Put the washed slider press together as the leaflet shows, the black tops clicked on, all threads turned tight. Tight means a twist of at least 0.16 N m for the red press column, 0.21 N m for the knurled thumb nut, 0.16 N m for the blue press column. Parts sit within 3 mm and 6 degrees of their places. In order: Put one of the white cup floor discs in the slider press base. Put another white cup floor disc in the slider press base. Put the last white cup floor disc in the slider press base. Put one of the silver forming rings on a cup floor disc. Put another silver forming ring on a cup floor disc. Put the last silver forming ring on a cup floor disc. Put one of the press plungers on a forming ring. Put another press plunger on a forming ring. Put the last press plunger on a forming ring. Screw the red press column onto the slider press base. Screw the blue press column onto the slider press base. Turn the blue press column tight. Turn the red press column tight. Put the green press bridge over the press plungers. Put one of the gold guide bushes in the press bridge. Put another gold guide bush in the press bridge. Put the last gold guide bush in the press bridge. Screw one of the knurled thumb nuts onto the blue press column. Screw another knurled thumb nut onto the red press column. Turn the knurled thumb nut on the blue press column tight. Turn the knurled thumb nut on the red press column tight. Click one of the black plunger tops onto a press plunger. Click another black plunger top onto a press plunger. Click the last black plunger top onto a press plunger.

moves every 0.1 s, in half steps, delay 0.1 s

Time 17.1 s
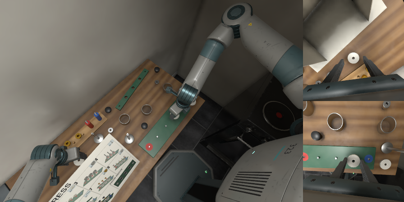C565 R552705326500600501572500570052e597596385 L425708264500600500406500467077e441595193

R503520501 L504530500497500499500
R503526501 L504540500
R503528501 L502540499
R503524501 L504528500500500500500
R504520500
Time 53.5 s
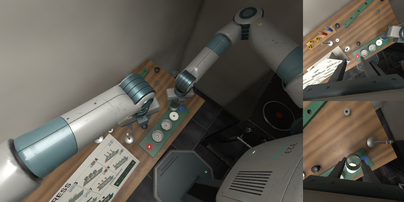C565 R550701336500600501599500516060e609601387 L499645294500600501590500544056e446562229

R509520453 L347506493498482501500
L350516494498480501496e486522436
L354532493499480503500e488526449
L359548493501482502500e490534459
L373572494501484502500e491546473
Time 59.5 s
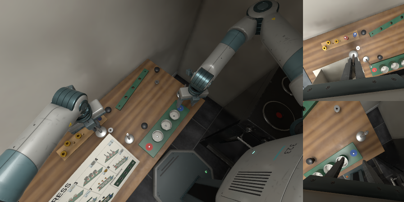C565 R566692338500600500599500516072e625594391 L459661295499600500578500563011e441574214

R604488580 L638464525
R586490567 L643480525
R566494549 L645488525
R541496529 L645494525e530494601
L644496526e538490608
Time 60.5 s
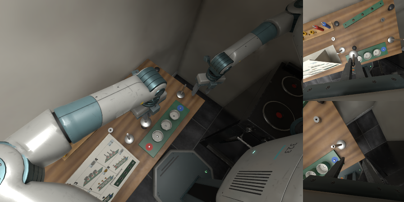C565 R587690355500600500599500516072e657589388 L513654306499600500577501563011e453568250

L626558520
L605584517
L582600512
L552598506
L529580502
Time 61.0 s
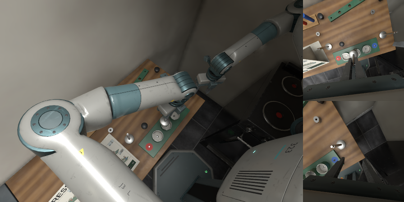C565 R587690355500600500599500516072e657589389 L536667311499600500578501563011e466577270

L512550497
hold
hold
hold
hold
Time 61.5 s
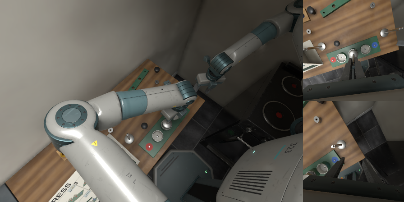C565 R587690355500600500599500516072e657589389 L540678311500600500578500563011e468585273

hold
hold
R498496497 L497498495
R497496495
L497498495
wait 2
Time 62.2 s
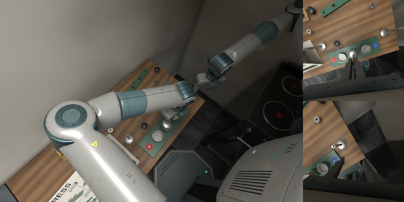C565 R587690355500600500599500516072e657589389 L539678311500600500578500563011e468585273

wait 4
L501508497
L501518497
L501524497
L499524498
L499528498
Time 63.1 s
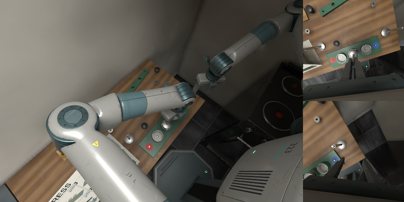C565 R587690355500600500599500516072e656589389 L539681311500600500578500563011e468587273

L501534497e504522502
L501534497e504522502
L501528497e504518502
L501516497e500510500
hold
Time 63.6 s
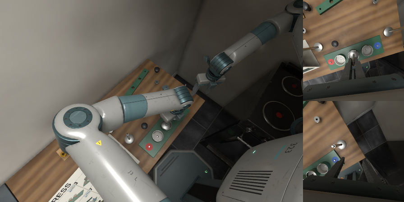C565 R587690355500600500599500516072e656589389 L539687311500600500578500563011e469591274

hold
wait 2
L498496497
L500486496
L500472496
L501460497
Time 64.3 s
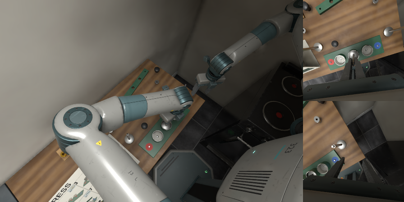C565 R587690355500600500599500516072e656589389 L539686311500600500578500563011e469591274

L501456497
L501462497
L501472497
hold
hold
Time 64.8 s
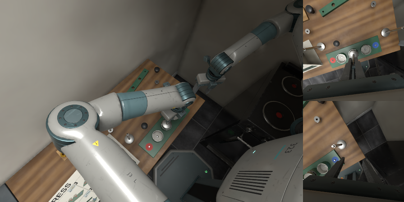C565 R587690355500600500599500516072e656589389 L539680311500600500578500563011e468586273

hold
hold
L500498496
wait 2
L497504499504500502500
L497508502505500504500
L497514502
L497518499
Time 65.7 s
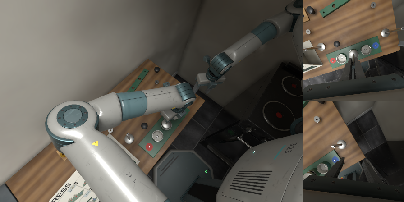C565 R587690355500600500599500516072e656589389 L539680311499600501578500563011e468586273

L499528498
L499538498
L499546498
L497548499
hold
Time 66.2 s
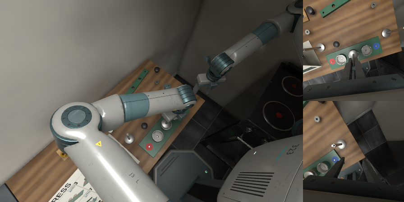C565 R587690354500600500599500516072e656589389 L539682311497600502578501563011e469588274

hold
hold
L494522501
L494512501
L494498501
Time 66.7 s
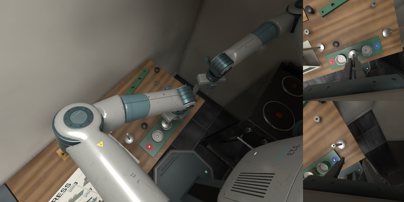C565 R587690354500600500599500516072e656589389 L540684311497600502578501563011e469589274

L496486500
L496476500
L499468498
L501472495
hold
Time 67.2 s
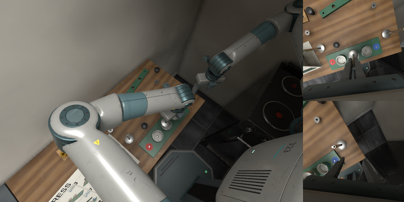C565 R586690355500600500599500516072e656589389 L539681312498600502578500563011e469587274

hold
hold
hold
hold
hold
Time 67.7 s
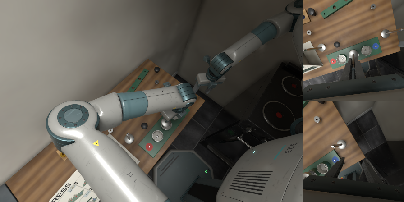C565 R587690355500600500599500516072e656589389 L539680312498600502578501563011e468586274

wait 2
L498500501
L498502504
L496504505
L498504504
L497504502
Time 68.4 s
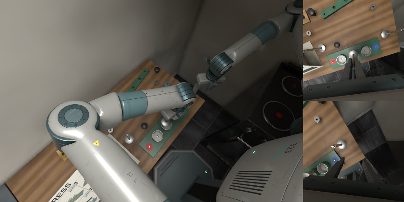C565 R587690355500600500599500516072e656589389 L538680312498600502578501563011e469586274

hold
L499502498
L500502496
L500502496
L501502497
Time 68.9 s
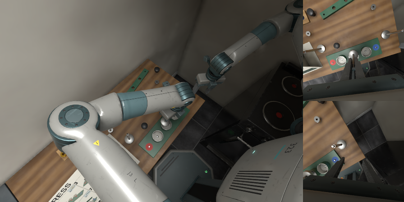C565 R587690355500600500599500516072e656589389 L538681313498600502578501563011e469587274

L501502497
L501502497
L500502496
L500502496
L500502496
